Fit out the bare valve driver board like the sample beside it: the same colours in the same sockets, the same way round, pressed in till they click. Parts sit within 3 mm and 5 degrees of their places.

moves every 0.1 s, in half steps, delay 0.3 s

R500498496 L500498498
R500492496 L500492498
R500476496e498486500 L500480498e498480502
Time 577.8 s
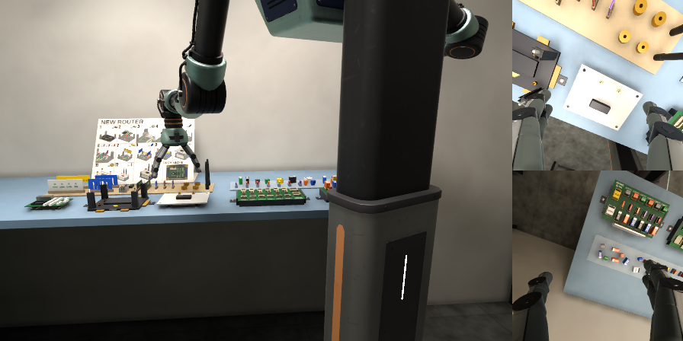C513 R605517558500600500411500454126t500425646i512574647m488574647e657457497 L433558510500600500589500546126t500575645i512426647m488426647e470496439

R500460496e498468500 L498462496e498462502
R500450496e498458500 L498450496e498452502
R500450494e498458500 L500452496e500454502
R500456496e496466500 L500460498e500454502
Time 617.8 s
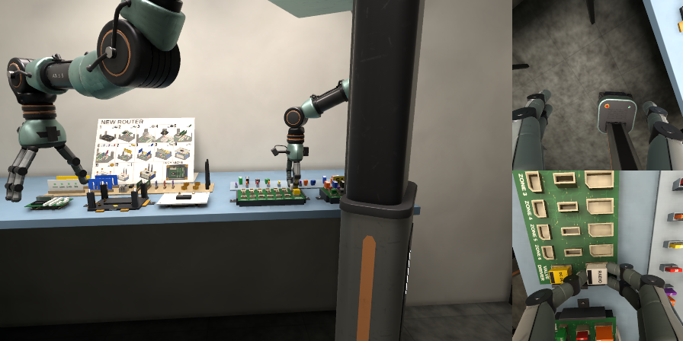C513 R534573518498600501492499600024t500478645i512520647m488519647e596474486 L387546418500600500548500588126t500575645i512426647m488426647e456483380

hold
hold
hold
hold
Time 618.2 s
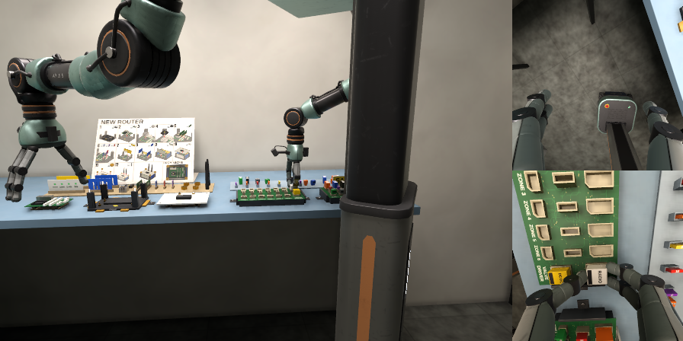C513 R534574518498600501492499600024t500478645i512520647m488519646e596475486 L387546418500600500548500588126t500575645i512426647m488426647e456483380

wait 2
R501500498t500511496i500491496m500491497
R501502498t500519493i500485494m500486495
R503508500t500522491i500482493m500483494
R506516499t500523490m500483493
R510524500t500523490i500482493
R512530501t500524490m500482494
R513530502t500525489i500481493m500481493
R513532502t500529487i500478492m500479493
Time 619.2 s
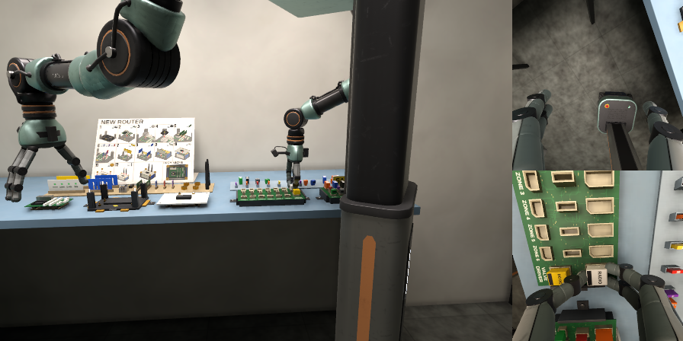C513 R534575518498600502492498600022t500480644i512519646m488518645e595475486 L387546418500600500548500588126t500575645i512426647m488426647e456483380

R513530502t500530485i500477491m500478492
R512524501
R507516500
R506506499
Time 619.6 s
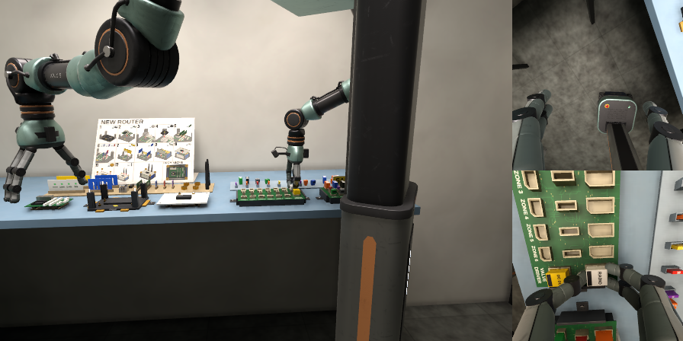C513 R534575518497600503492497600021t500480644i512518645m488517644e595475486 L386546417500600500548500588126t500575645i512426647m488426647e456483380

R504504501
hold
hold
R503502500t500523490i500483494m500484494
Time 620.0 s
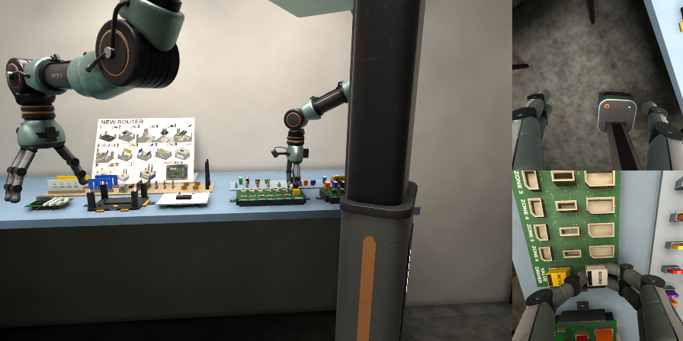C513 R534575518498600502492498600021t500480644i512519645m488517645e595475486 L386546418500600500548500588126t500575645i512426647m488426647e456484380

R501498498t500508497i500494498m500494498
R500496500t500499500i500501500m500501500
R500490500t500498500i500502500m500501500
R501480498t500498500i500503500m500502500
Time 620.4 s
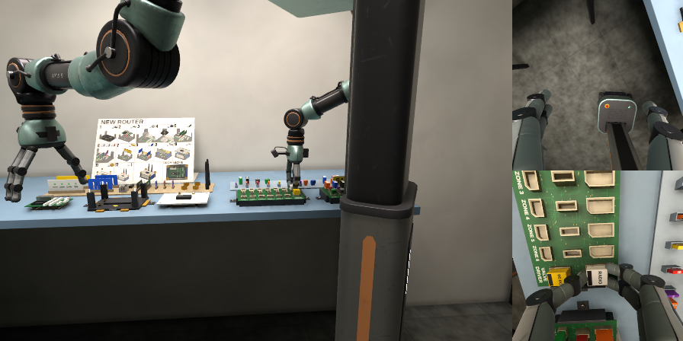C513 R534574518498600502492498600022t500480644i512519646m488518645e595475486 L387546418500600500548500588126t500575645i512426647m488426647e456484380

R501470498t500500501i500500501m500501501
R501462498500498500500t500505500i500497500m500497500
R496462502500496500500t500508498i500493499m500494499
R480474520500484503500t500510497i500491498m500492498
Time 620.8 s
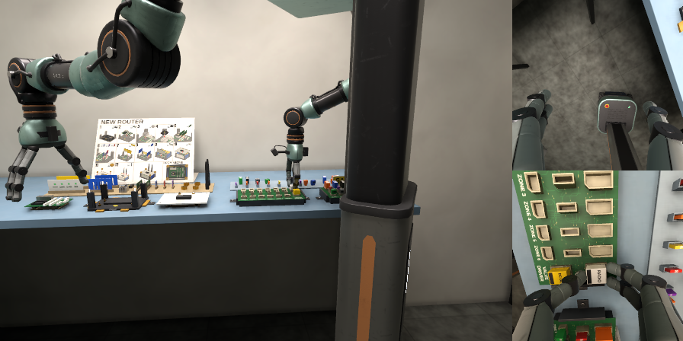C513 R534572518498600501492498600027t500476644i512521646m488520646e597473488 L387546418500600500548500588126t500575645i512426647m488426647e456483380

R461488538500468503500t500503501i500496501m500497501
R441496558501450506500i500498501m500498501
R424498573501438506500t500500502i500499501
R417498583502432507500t500499500i500499500m500500501
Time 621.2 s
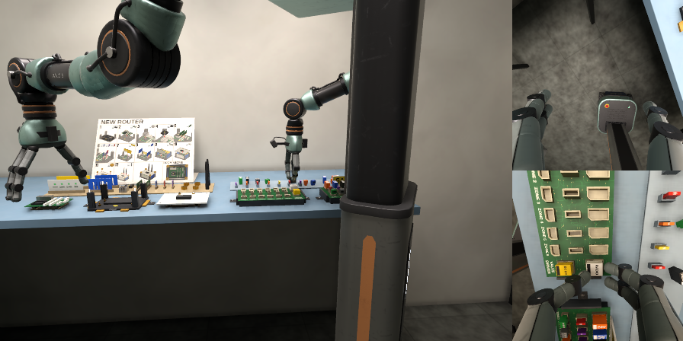C513 R531566521497600501484498599013t500484643i512514645m488515645e596472493 L387546418500600500548500588126t500575645i512426647m488426647e456483380

R417502583504430508500t500505498i500496499m500496499
R423514577504434508500t500501500i500499500m500499500
R435526566505444506500t500505499i500497499m500497499
R456526542504462505500t500507498i500495498m500495498
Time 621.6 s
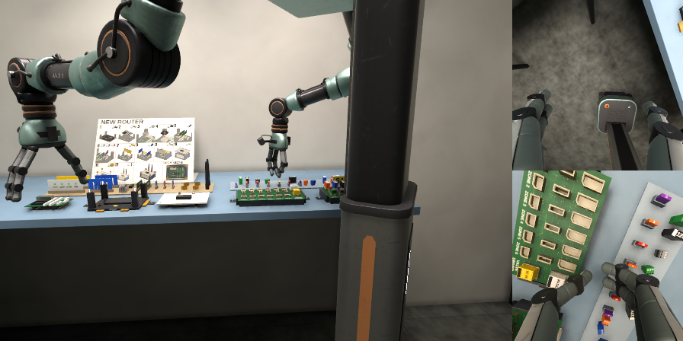C513 R515566537493600500444496583013t500484645i512513646m488514647e580479499 L386546418500600500548500588126t500575645i512426647m488426647e456483380

R478518519503480502500t500499500i500500501m500500501
R494508505t500501500i500498500m500497500
Rt500496502i500504501m500503501
Ri500503501
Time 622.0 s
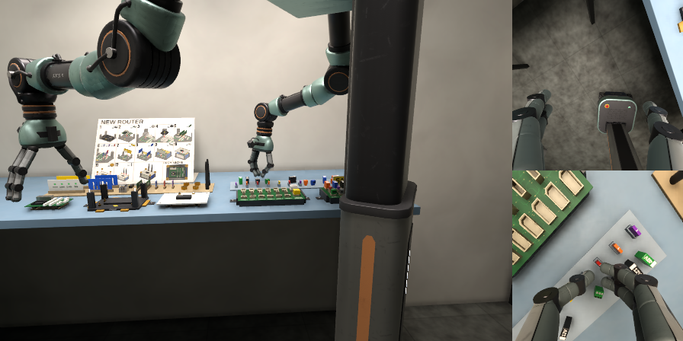C513 R503571549489599498419492559003t500490643i512510645m488510645e565483502 L386546418500600500548500588126t500575645i512426647m488426647e456484380

hold
hold
hold
hold
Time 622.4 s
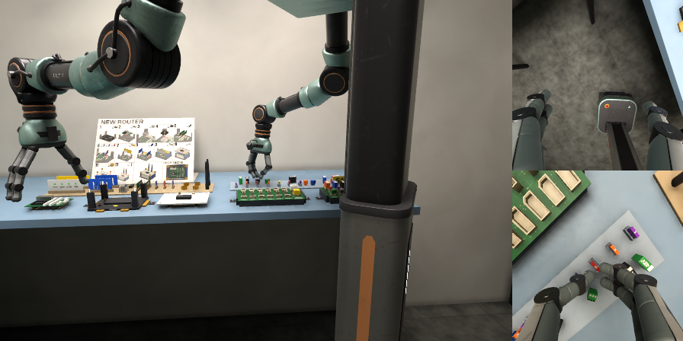C513 R502572549489599499418491557009t500486645i512513647m488512646e565483502 L387546418500600500548500588126t500575645i512426647m488426647e456484380

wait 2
R504500498
R504504498500502500500
R504512498500504500500
R501516498
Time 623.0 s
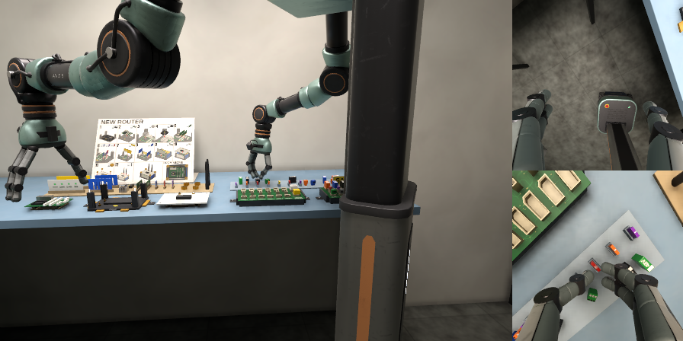C513 R502572549489599499418491557010t500486645i512513647m488513646e565483502 L387546418500600500548500588126t500575645i512426647m488426647e456484380

R501516498
R500514497t500503501i500495500m500497501
R500510497t500504501m500496501
R500506497t500505500i500494500m500496500
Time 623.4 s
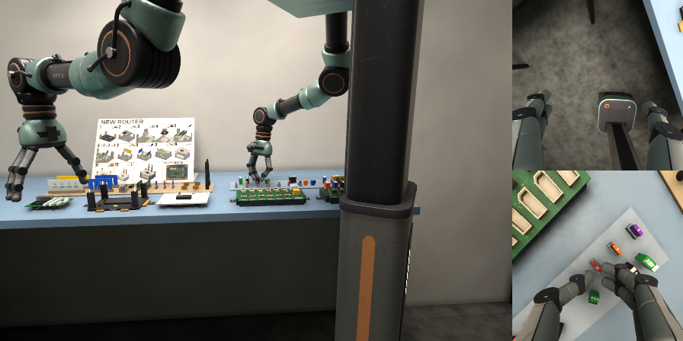C513 R503575549489599499420492559010t500486645i512513647m488513646e563483501 L387546418500600500548500588126t500575645i512426647m488426647e456484380

R501502498t500506500i500494500m500494500
Rt500502499i500499499m500498499
Rt500505498i500496498m500496498
Rt500508495i500493496m500494497
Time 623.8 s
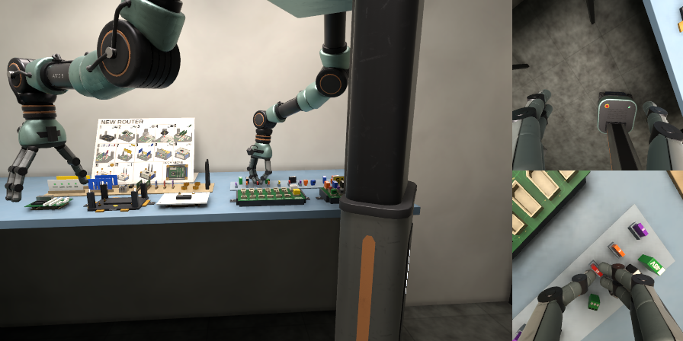C513 R503577549489599499419491559002t500490646i512508647m488510647e562484501 L387546418500600500548500588126t500575645i512426647m488426647e456484380

Rt500510495i500491496m500493497
hold
Rt500505498i500494498m500497499
R501492498
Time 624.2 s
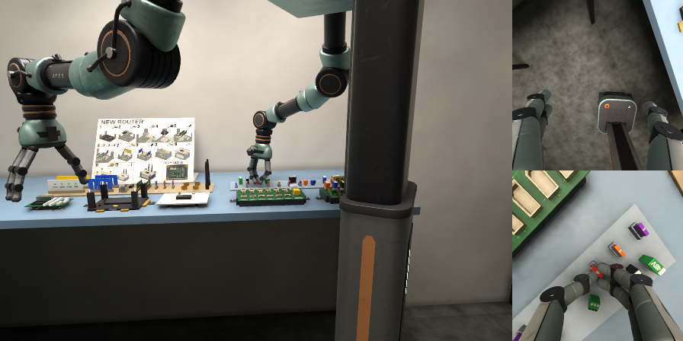C513 R503577549489599499419491559000t500493645i512507646m488505645e562484501 L387546418500600500548500588126t500575645i512426647m488426647e456484380

R501486498
R501472496
R501460496
R498444486502502501500
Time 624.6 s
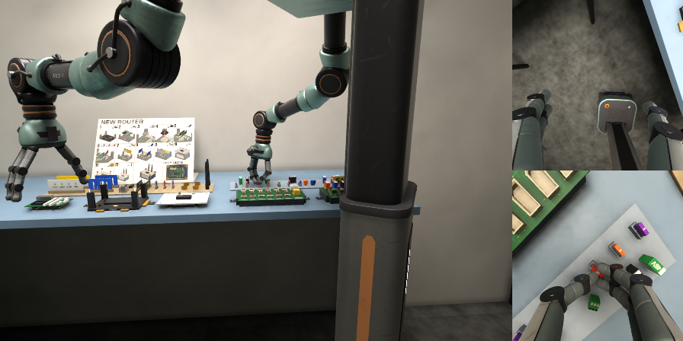C513 R503576549489599499419491559000t500493645i512507646m488504645e562484501 L387546418500600500548500588126t500575645i512426647m488426647e456484380

R495440471500502503500
R486456436499502504500t500506497i500493497m500498499
R474482405499504504500t500507497i500492497m500497499
R466496379499506504500t500508496i500491496m500496498
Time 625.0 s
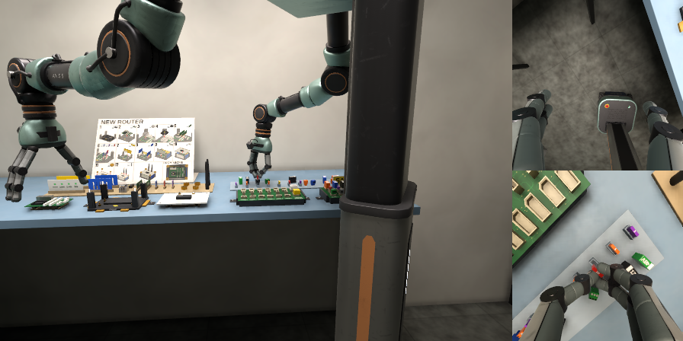C513 R502568548488599500420491559000t500493645i512507647m488504645e569482501 L387546418500600500548500588126t500575645i512426647m488426647e456484380

R462500371499506504500
R466508376499506504500
R471516393499506504500
R482522431t500508497
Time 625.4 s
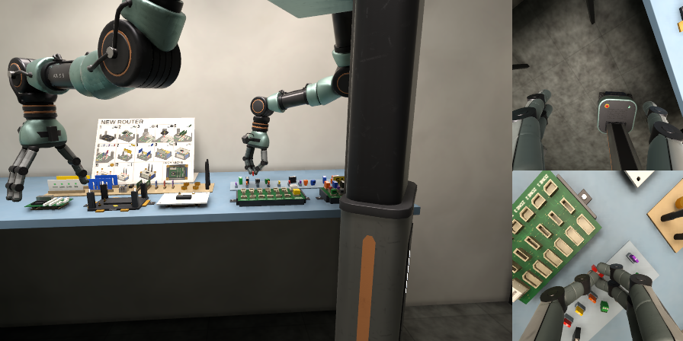C513 R497564528485599500422488562000t500493644i512507646m488503645e572487487 L387546418500600500548500588126t500575645i512426647m488426647e456484380

R491522463
R498514489499500502500
R500504497
R503500500
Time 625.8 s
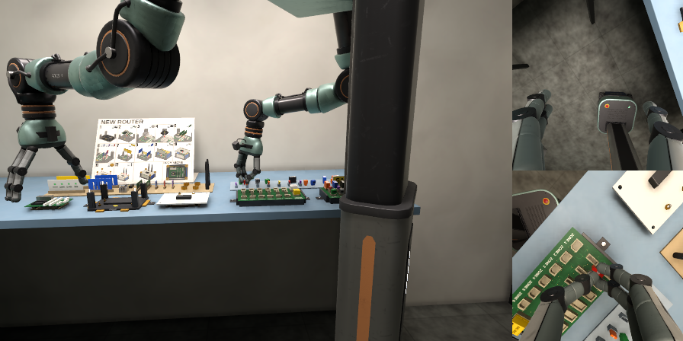C513 R491568509483599500424487564000t500494644i512507646m488502644e569491472 L387546418500600500548500588126t500575645i512426647m488426647e456484380

hold
hold
hold
hold
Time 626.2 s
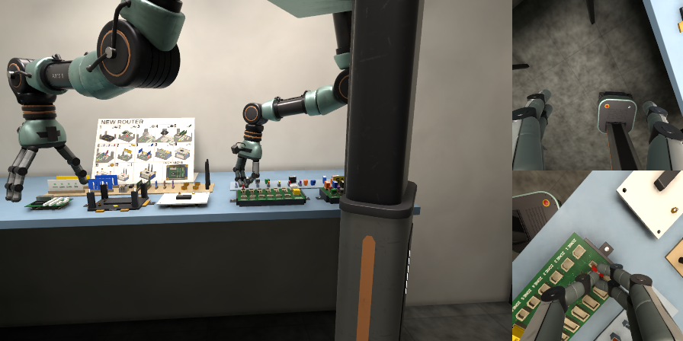C513 R491569508482598499425487564000t500494645i512507646m488502644e569491471 L387546418500600500548500588126t500575645i512426647m488426647e456484380

hold
hold
hold
hold
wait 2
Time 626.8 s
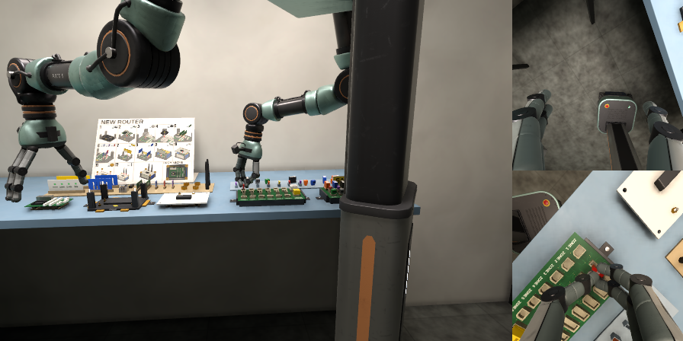C513 R491569508482598499425487564000t500494645i512507646m488502644e569491472 L387546418500600500548500588126t500575645i512426647m488426647e456484380

R501500498501496498500
R500500500502494497500
R500502500502494497500
R501504498500494497500
R501504498
R501504498
R501504498
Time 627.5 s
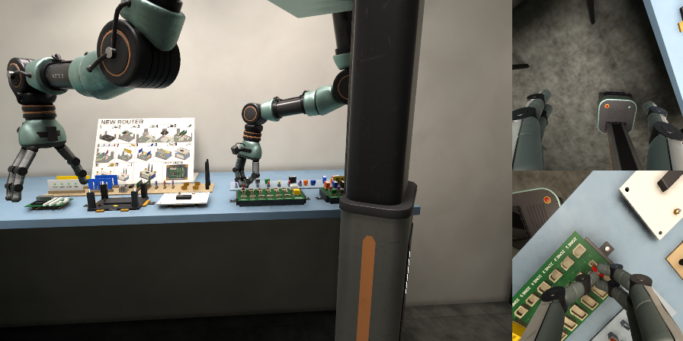C513 R491570508484599500422488561000t500494645i512507646m488502644e568491471 L387546418500600500548500588126t500575645i512426647m488426647e456484380

R501504498
hold
R501502498t500506497i500493497
Rt500502499i500497499m500499500
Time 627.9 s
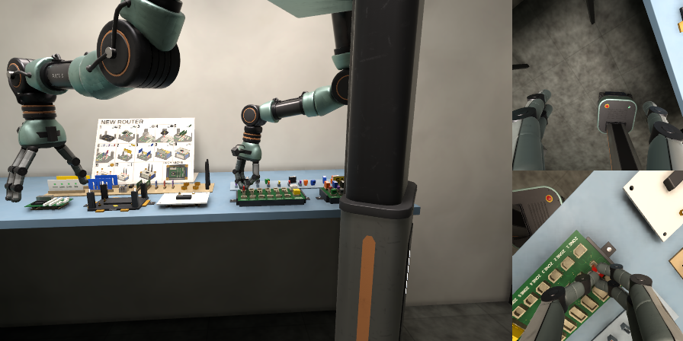C513 R491571508485599499421488560000t500494645i512507646m488502644e567491471 L387546418500600500548500588126t500575645i512426647m488426647e456484380

Rt500499500i500501500m500501500
Rt500498500i500502500m500502500
Rt500497500i500503500m500504500
Rt500496500i500503500
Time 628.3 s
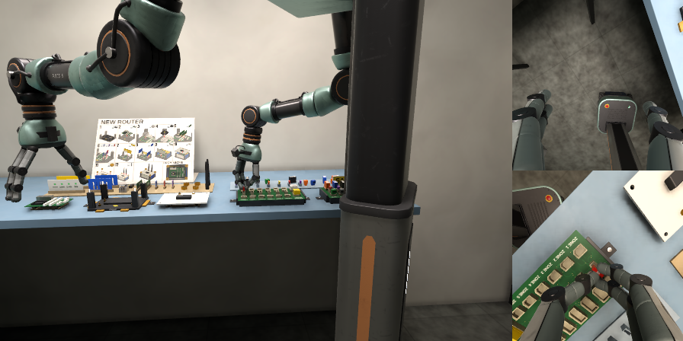C513 R491571508485599499421488560000t500493645i512508647m488503645e567491471 L387546418500600500548500588126t500575645i512426647m488426647e456484380

Ri500503500m500503500
Rm500502500
R501496498501502498500t500498500i500501500m500503501
R501494498501508498500m500504502
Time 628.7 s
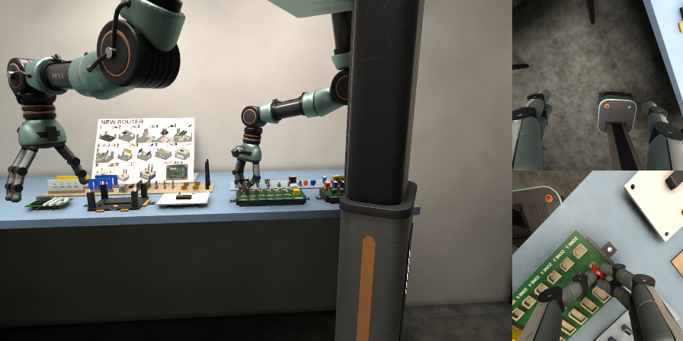C513 R491572508485599499421488560003t500489645i512511647m488507645e567491471 L387546418500600500548500588126t500575645i512426647m488426647e456484380

R500490500501514496500t500499501m500504502
R500490500499518494500
R498490499499520494500
Rm500501500
Rm500501500
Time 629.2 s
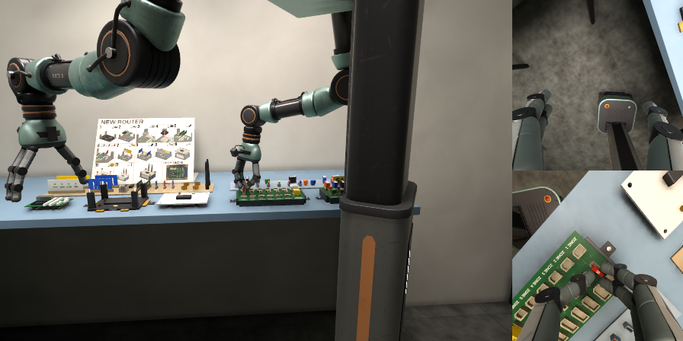C513 R491570508487599501425490566007t500487645i512512647m488510646e566492471 L387546418500600500548500588126t500575645i512426647m488426647e456484380

hold
R503498500500500500500t500506500i500495500m500495500
Rm500495500
Rt500506500i500495500
Rt500502500
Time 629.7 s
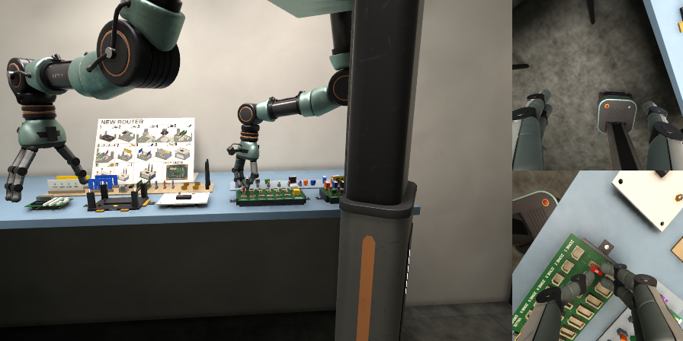C513 R491570508489599501430491571007t500487646i512512647m488512647e565492470 L387546418500600500548500588126t500575645i512426647m488426647e456484380

R501498498t500504498i500497499m500497499
R501496498t500505497i500496498
R501494498t500506497i500494497m500496498
Rt500505498i500495498
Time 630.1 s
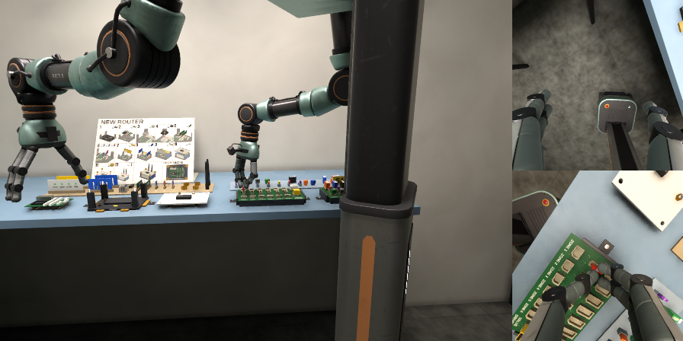C513 R491570508489599501430492571000t500493646i512508647m488507646e565492470 L387546418500600500548500588126t500575645i512426647m488426647e456484380

R503500500m500496499
R504504498t500505498i500496499m500496499
R504508498t500506497i500495498m500495498
R504510498t500506497
